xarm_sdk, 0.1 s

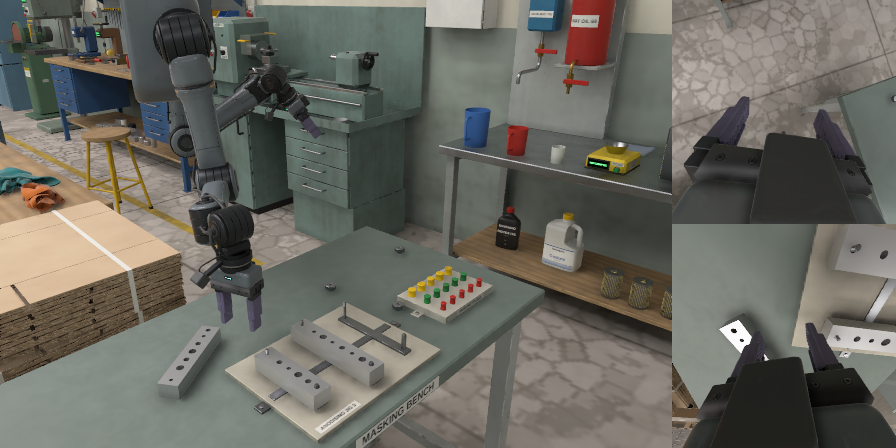R 80 -601 904, 0 0 -100, 74 -67 0, 60. L 430 202 1084, 57 0 -82, 0 -100 0, 94. Base. Camera 11 -1596 1526, 24 89 -39, 96 -27 -2
right.set_servo_cartesian([79.8, -601.3, 904.3, 179.9, -0.2, 47.5])
right.set_gripper_position(540)
left.set_servo_cartesian([429.9, 202.0, 1084.5, -179.9, -34.4, 0.1])
left.set_gripper_position(850)
base.move(0.0, 0.0, 0.0)

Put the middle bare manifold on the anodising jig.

right.set_servo_cartesian([20.0, -608.1, 903.3, 179.9, -0.2, 59.0])
left.set_servo_cartesian([429.7, 202.1, 1084.5, -179.9, -34.4, 0.2])
